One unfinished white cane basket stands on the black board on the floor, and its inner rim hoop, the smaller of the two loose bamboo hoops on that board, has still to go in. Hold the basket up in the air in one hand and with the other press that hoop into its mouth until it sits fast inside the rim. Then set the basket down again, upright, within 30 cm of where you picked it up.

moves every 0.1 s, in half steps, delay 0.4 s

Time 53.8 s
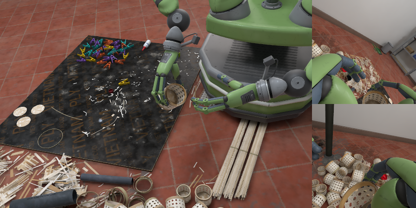C544 R499669436518595476429496430081t508497647i524592644m507593644e473560537 L527651420433528569568487572115t515524642i523394644m506394644e662589424

R521506477484494470500 L532508489526488505500
R521504477484492470500 L531510492525488503500
R523502478483492468500 L533510491527488502500
R523498478481492469500t504533503 L533510491527488504500
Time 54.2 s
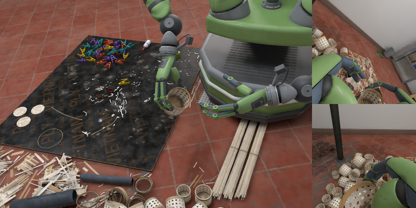C544 R503670432535588469431501428081t508497647i524592644m507593644e467568541 L532652418427515567563477574115t515524642i523394644m506394644e669594423

R525498477481494469500 L531508492526488505500
R525496477481494469500 L530510490526488505500
R528494478483492468500 L531510492526488505500
R529492480483492468500 L531510492527488504500
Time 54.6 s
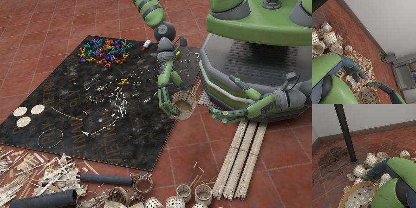C544 R508670427552577463435507424081t508497647i524592644m507593644e461579544 L537654416422503562558466574115t515524642i523394644m506394644e676599423

R528492483483492468500 L533508491526488505500
R528490484483494468500 L531508492526488505500
R526488485483494468500 L531510492526488505500
R526486485484494470500 L531510492527488502500
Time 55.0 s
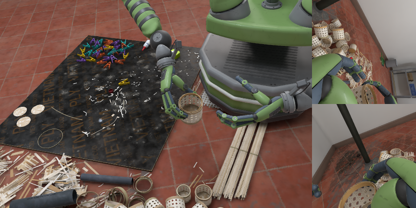C544 R513669423567561458440511420081t508496647i524591644m507592644e456595547 L543655414418491556554456572115t515524642i523394644m506394644e683605423

R525486488484494470500 L532508494527488502500
R523486489484494472500 L537510490527488504500
R504496500500500500500 L504498500500500500500
R498500501 L504496500
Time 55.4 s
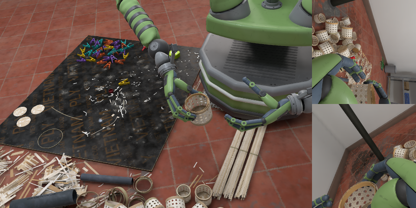C544 R519666419579542456447513417081t508496647i524591644m507592644e454610549 L548656412414480547550446568115t515524642i523394644m506394644e689610425

L506496500498500501500
R503500501
hold
L503498501500500500500
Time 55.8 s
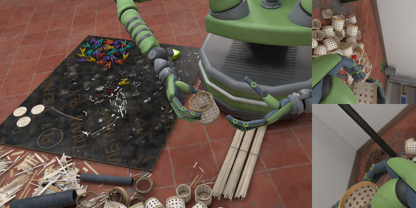C544 R521664418586527456451515414081t508496647i524591644m507592644e454622551 L549656412413476543548440564115t515524642i523394644m506393644e691611425

L502500499
hold
L502498499500500500500
L504500499
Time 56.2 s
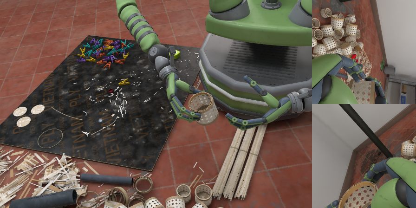C544 R521665418584532456449514415081t508496647i524591644m507592644e454618550 L548656413413475543549441564115t515524642i523394644m506393644e691611425

Rt504533502i497468495m499482497 L504500499
L502498499
L501500502e493486499
Rt504535505i498469495m500483498 L501500502e486474497
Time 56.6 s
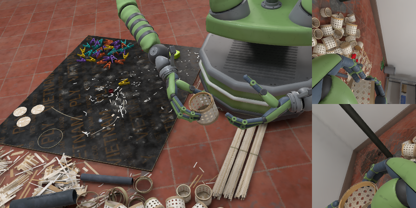C544 R521665418584532456449514415081t508496647i524591644m507592644e454618550 L548656414413476544549441564115t515524642i523394644m506393644e691611425

Le479466496
hold
L500498500e474466495
Rt504534504i497468495m499482497 Le474466495
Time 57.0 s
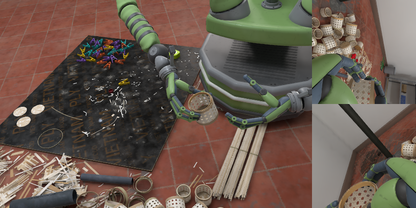C544 R521665418584532455449514415087t508491644i524592644m506593644e454618550 L548656414413475544549441564115t515524642i523394644m506393644e691611425

hold
L501498502
R491496506 L487502505
R473490513 L468510513
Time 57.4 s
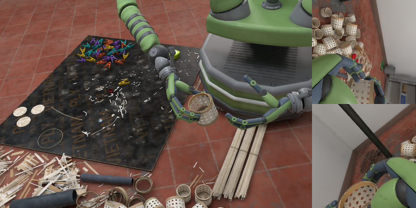C544 R521666418584532455449514415084t508494646i524592644m507593645e454619550 L548656413413475544549441564115t515524642i523394644m506393644e690609424

R455486522500502496500 L449522518506500500500
R448484525501504491500 L441528519514500499500
R445484528499506487500 L438534518518500497500
R443484529499508486500 L443538518520500496500e450546492
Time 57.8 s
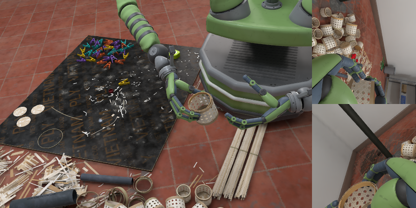C544 R521665418584532455449514415081t509496647i524591644m506592645e454618551 L547656414413476543549441564115t515524642i523394644m506393644e687606424

R446484528500510483500 L446536517525500497500e450542494
R456486524501512480500 L453530517528500495500
R463488521500512478500 L457522515531500496500
R467490520499512477500 L457520517531500496500
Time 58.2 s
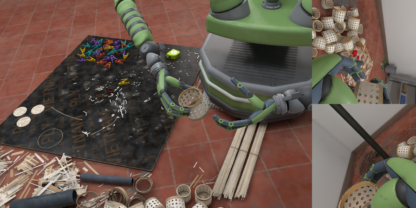C544 R512662422584529454448517416081t509496647i524591644m506592645e453614557 L538660417413473542549436560115t515524642i523394644m506393644e680613422

R467490520499512477500 L453516517533500496500
R467488520499512477500 L450514520532500494500
R472490516499512477500 L454510518532500494500
R481492512499512477500t503531502i497468495 L464506517531498496500
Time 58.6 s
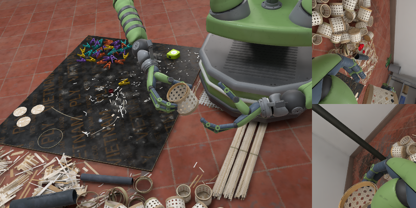C544 R503659426583519448445523420081t509496647i524591644m506592645e453615565 L529666419413469538547426548115t515524642i523394644m506393644e671619421

R487494510500512478500 L469502514531498496500
R490494508500514478500 L469500514533500496500
R492494507500514478500t503533505i497469495 L469498514533500496500
R494496507499512477500 L469496514533500496500
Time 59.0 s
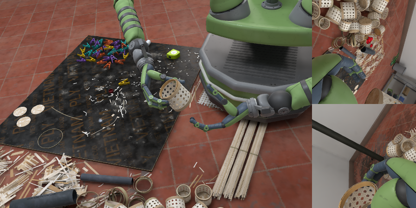C544 R497657429581507442443531424081t509496647i524591644m506592645e454620572 L520669422412464531545417532115t515524642i523394644m506393644e663620421

R493494505500510478500 L471492514528500495500
R495496504500510483500 L471490514523500497500
R497496503500506489500 L478492511516500498500
R501498502500504494500
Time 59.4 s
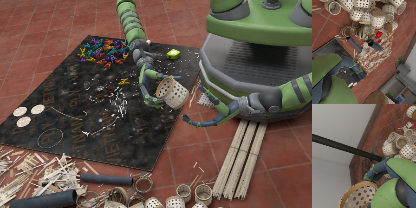C544 R495656430576496435442539429086t508491645i524592644m506592645e455628577 L514669424411461523543411515115t515524642i523394644m506393644e656619421

hold
hold
hold
hold
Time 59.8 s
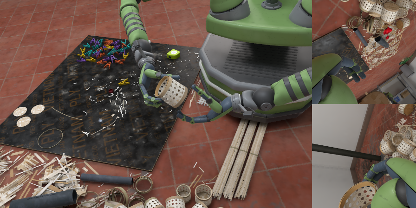C544 R493655431571488431442546432084t508493646i524591644m506592645e457636580 L509668426410460517541409501115t515524642i523394644m506393644e651618422

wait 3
R503498501 L492488507502494499500
L484478515504490499500
L476468516
L470466512
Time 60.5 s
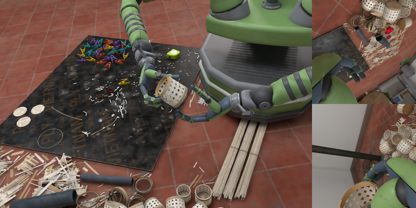C544 R493655431571487431443546433084t508493646i524591644m506592645e457637580 L508668426410460516541409500115t515524642i523394644m506393644e650617422

L465464510
L466468507
L470474506
L475480503e482498503
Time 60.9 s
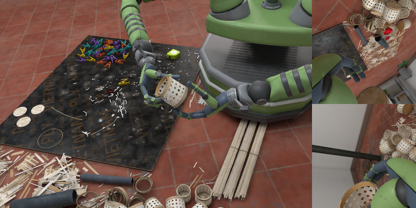C544 R494655431571487431443546433084t508493646i524591644m506592645e457637580 L505664428409460511540408500115t515524642i523394644m506393644e652620422

L480484504e482502503
L486488501e490502502
L492492501e490496502
Le492498501
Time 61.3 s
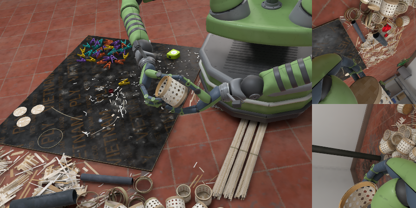C544 R494655431571487431443546433084t508493646i524591644m506592645e457637580 L499659429409460512540408500115t515524642i523394644m506393644e646616422

hold
L501498502
hold
hold
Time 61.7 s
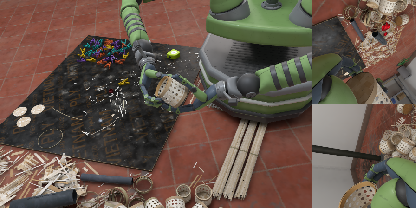C544 R494655431571487431443546433084t508494646i524591644m506592645e457637580 L497658429409460511540408500115t515524642i523394644m506393644e644616423

Lt500497501i500502500m500502500
Lt500495501i500504500m500505500
Lt500495500i500504500
Lt500496500i500504500m500505500
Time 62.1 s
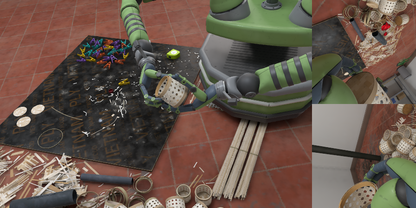C544 R494655431571487431443546433084t508493646i524591644m506592645e457637580 L497658429409460511540408500115t515524642i523394644m506394644e643615423

Lt500497500i500504500m500505500
Lt500497502i500504500m500505500
Li500505500m500505500
Lt500498501i500505500m500505500
Lt500499499i500505500m500505500
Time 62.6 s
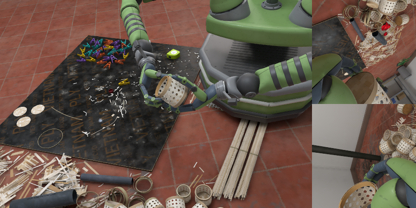C544 R493655431571487431443546433084t508493646i524591644m506592645e457637580 L497658429409460511540408500103t515517643i523399644m506400644e643615423

Lt500498501i500505500m500505500
Lt500495499i500505500m500505500
Lt500495498i500505500m501500500
Lt500494498i500505500
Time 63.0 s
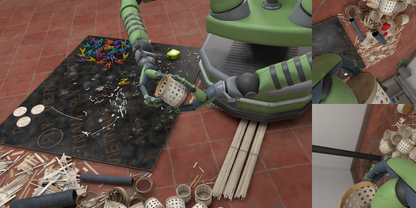C544 R494655431571487431443546433084t508494646i524591644m506592645e457637580 L497658429409460511540408500094t515515645i523405644m506406644e643615423

Lt500490505m500505499
Lt501474509i498518499m500512498
Lt502460507i498528496m500517497
Lt501460503i498529495m500517497
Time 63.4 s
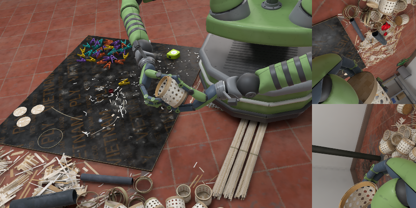C544 R493655431571487431442546433084t508494646i524592644m506592645e457637580 L497658429409460511540408500094t515516642i523407644m506407644e643615423

Lm500517497
hold
Lt502462503i497529495
hold
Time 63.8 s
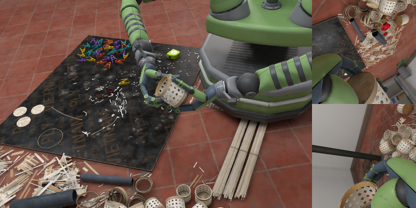C544 R493655431571487431442546433084t508494646i524591644m506592645e457637580 L497658429409460511540408500081t515507647i524411644m506410644e643615423

hold
Rt502516503i499484499m500491499
Rt500499500i500499500m500499500
Ri500501500m500501500
Rt500499498i500502500m500501500
Rt500499499i500502500m500502500
Rt500498499i500502500m500502500
Rt503491499i499509499m500509499 Lt503463503
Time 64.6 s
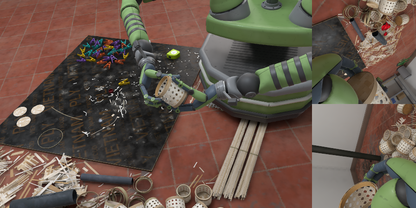C544 R493655431571487431442546433087t507491646i524593644m506593645e457637580 L497658429409460511540408500082t514507647i523410644m506409644e643615423

Rt507487497i499510499m500509499
Rt507490498i500506500m500506499
Rt504497500i500501500m500501500
Rt501501501i500499500
Rm500499500
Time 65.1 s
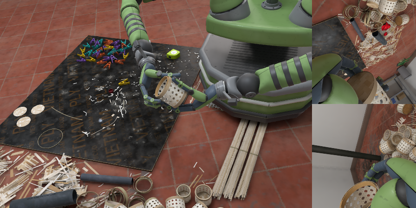C544 R494655431571487431443546433103t509484644i523601644m506601644e457637580 L497658429409460511540408500083t515507647i523409644m506409644e643615423

hold
Rt501500500
hold
hold
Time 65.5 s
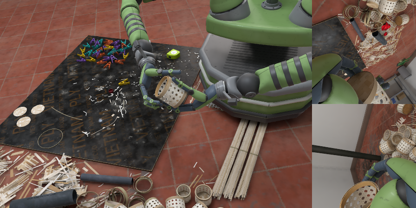C544 R494655431571487431443546433111t515478643i523604644m506604644e457637580 L497658429409460511540408500083t515507647i523409644m506409644e643615423

R500496500
R498494501
R492490501
R484482502
R474474504
R468468506
R466466507
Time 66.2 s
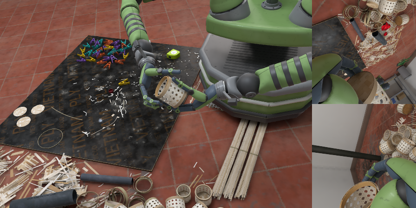C544 R493655431571487431443546433110t515478643i523604644m506603644e457636580 L497658429409460511540408500083t515507647i523409644m506409644e643615423

R468468506
R474474504
hold
hold
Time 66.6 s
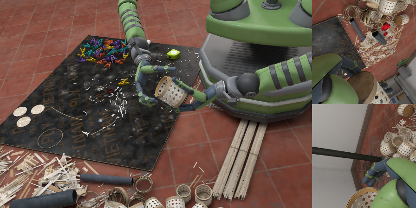C544 R489651431571487431443546433110t515478643i523604644m506603644e456630581 L497658429409460511540408500083t515507647i523409644m506409644e643615423

hold
hold
R497496499499492509500t500505500i500494500m500494500
R495494498499486520500t500507502i500488500m500489500
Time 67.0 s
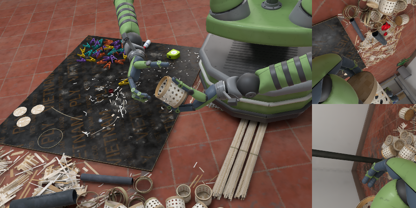C544 R484647432571487431443546433110t515478643i523604644m506603644e455622581 L497658429409460511540408500083t515507647i523409644m506409644e643615423

R492490497497478529500t500510500i500488500m500488500
R492490497496474534500t500509499i500488500m500488500
R492490497497472536500t500507499i500488500m500488500
R491490495498472538500t499507500i500488500m500488500 Lt503464503
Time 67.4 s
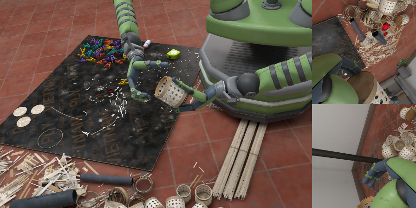C544 R484647432573489433443545431103t516482644i523600644m506600644e455620580 L497658429409460511540408500083t515507647i523409644m506409644e643615423

R491490495498472538500t500508499i500495500m500495500
R493488494495472536500t500509500i500497500m500496500
R494488496495472536500t500508501
R494488496495472536500t500504500
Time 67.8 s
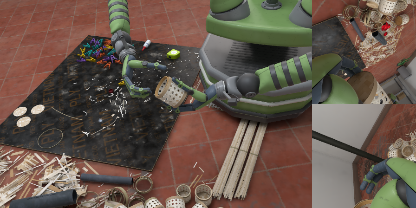C544 R483646432583504445447532422080t515489646i523583644m506583644e454604573 L497658429409460511540408500083t515507647i523409644m506409644e643615423

R494488496498472538500t500504500
R496490495498472538500t500502501i500498500m500499500
R498488494498472538500t500501500i500499500m500501500
R498490494495472536500m500501500
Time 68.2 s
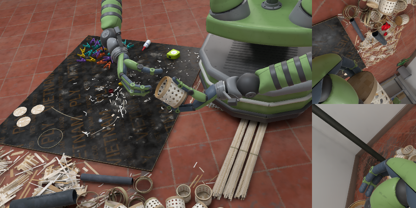C544 R482646432589522459455518412063t515500645i523578644m506578644e455593564 L497658429409460511540408500086t516509646i523409644m506409644e643615423

R500492496495472536500i500501500
R507496495496474534500
R515502494497478531500
R519506494498480527500
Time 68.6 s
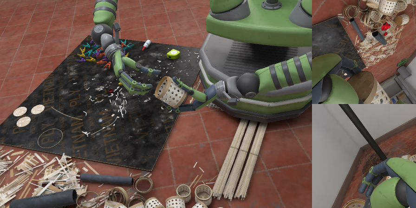C544 R481645432587541474468508405059t515503646i523577644m506578644e458585556 L497658429409460511540408500086t516510645i523409644m506409644e643615423

R520508496497484520500
R516508498498488516500 Lt501462505
hold
hold
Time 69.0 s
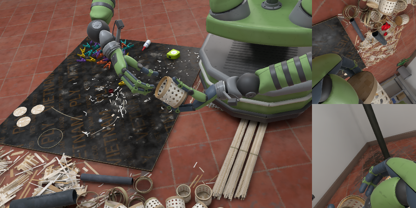C544 R482646431580558486483501402060t515504645i523578644m506578644e460580550 L497658429409460511540408500086t516510645i523409644m506409644e643615423

hold
hold
R504500499
R506504500
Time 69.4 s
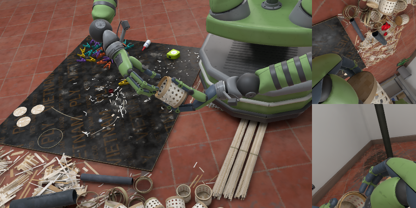C544 R484648431576565491489498401060t515504645i523578644m506578644e461578548 L497658429409460511540408500081t515506647i523409644m506409644e643615423

R508506499
R508504499
R506502500
R506502500
hold
R504500500
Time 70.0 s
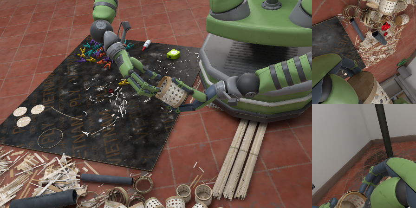C544 R484649431576565491489498401060t515504645i523578644m506578644e461579547 L497658429409460511540408500082t515506647i523409644m506409644e643615423

hold
hold
R503498501
hold
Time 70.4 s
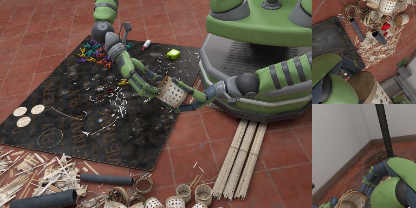C544 R485650431576565491489498401060t515504645i523578644m506578644e461579547 L497658429409460511540408500082t515506647i523409644m506409644e643615423

hold
R500500500498500490500 L506492500498500490500
R502504499496500478500 L512488497496500478500
R502508499496500467500 L516480496494500468500
R502508499495500465500 L516480496495500465500
R503508497494500464500 L516478496494500464500
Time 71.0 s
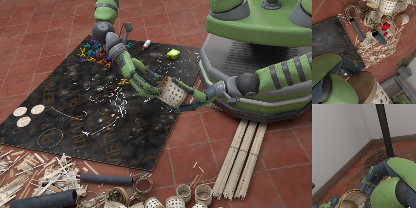C544 R486650431576565491489498401060t515504645i523578644m506578644e461579547 L497658429409460511540408500082t515506647i523409644m506409644e643615423

R506510498494500464500 L514478497493500462500
R506512498493500462500 L514476497493500460500
R507510497493500460500 L514474497493500460500t501467503i497531495
R509512496492500458500 L513474495492500458500e482430531
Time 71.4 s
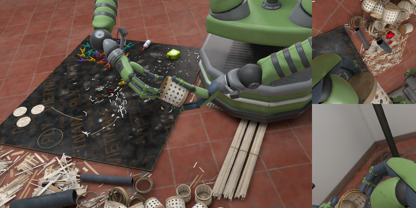C544 R486651430585551489489498401060t515504645i523578644m506578644e458588547 L499656429404475512525403503082t515506647i523409644m506409644e641597425

R509514496491502456500 L511472496493500455500e480438532
R509514496492502454500 L509472496493502455500e472446533
R509514496492500454500 L507472497493502455500e467454535
R514514497493500455500 L506474498493502455500e460462535
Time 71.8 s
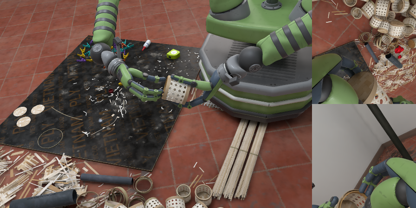C544 R488651430595530488489497401060t515504645i523578644m506578644e455602547 L501654428401500513501400507082t515506647i523409644m506409644e638579430

R514512497493500455500 L505474496491500456500e456470535
R516512496493500455500 L503476497491500456500
R516512496492500458500 L501478497491500456500
R516512496493502460500 L499478498492500458500
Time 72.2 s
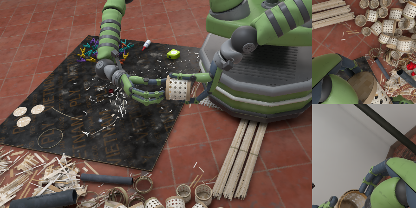C544 R489653429599502487487495401060t515504645i523578644m506578644e455619547 L503651427405527513474404511082t515506647i523409644m505409644e633569436

R516510496493502462500 L499480498493500460500
R516510496493500462500 L497482499494500464500
R516510496494500464500 L497484499495500465500
R516508496495500465500 L496484500495500465500
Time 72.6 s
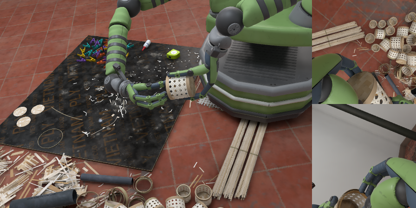C544 R492654428596475487486495401060t515504645i523578644m506578644e457634545 L504649426416552511449415515082t515506647i523409644m505409644e625564442

R516506496494500468500 L497486499494500468500
R512504497496500478500 L498490501496500478500
hold
hold
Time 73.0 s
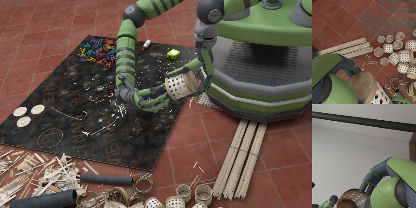C544 R494655427587452488484494401060t515504645i523578644m506578644e461647544 L504647426430571509431430518082t515506647i523409644m505409644e615564448

hold
R500496500
Lt501468503m501518497
R504492499
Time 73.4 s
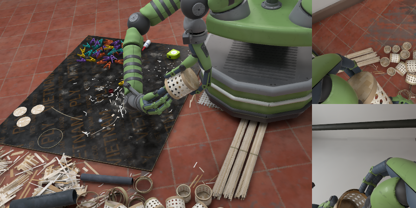C544 R495655427579440490483494402060t515504645i523578644m506578644e464654543 L504646425442581507421442520082t515506647i523409644m505409644e606567452

R508492499
R510490498
R513488499m500499500
R514488499
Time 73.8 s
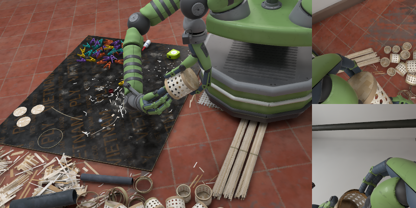C544 R495655427579440490483494402060t515504645i523578644m506578644e464654543 L504646425442581507421442520083t515507647i523409644m506409644e606567452

R514486499
R514488499t499500500m500500501
hold
Rt500501500 L495504504
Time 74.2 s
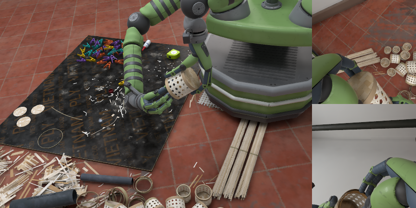C544 R496654427579440489482495402060t515504645i523578644m506578643e464654544 L505645425442581507421442520083t514508647i523409644m506409644e606566452

Lt503468504
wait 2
R513488499499498503500t500501500m500500502
R515486500500498504500
R519484499
R519484499m501500501
